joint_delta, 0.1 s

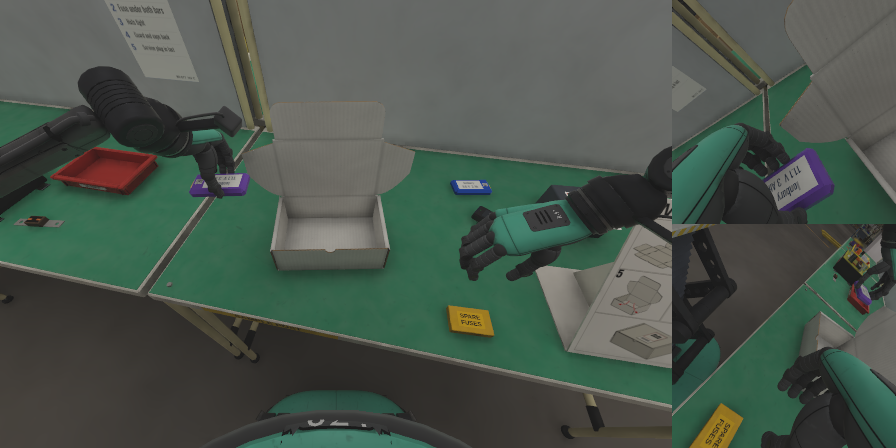R joints 57 96 -61 129 120 -61 -61, 313 -250 165, -2 -1 -100, 8 100 -1, 46, tips 15 17 124, 21 77 125, 4 77 125, -13 78 122, -28 80 110. L joints 61 63 -54 122 50 -80 54, 495 220 199, 1 1 -100, -100 -2 -1, 51, tips 15 -16 124, 21 -81 125, 4 -82 125, -13 -82 121, -28 -78 109. Torso joints 279. Base. Head 0 46. Camera 118 0 528, 63 0 -78, 0 -100 0

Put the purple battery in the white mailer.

R500500500500500500499501t500499500i500500500r500500500l500500500 L508431459525445449568485t502474494i500517498m500506499r500503500l500500500 B500500500 E500500
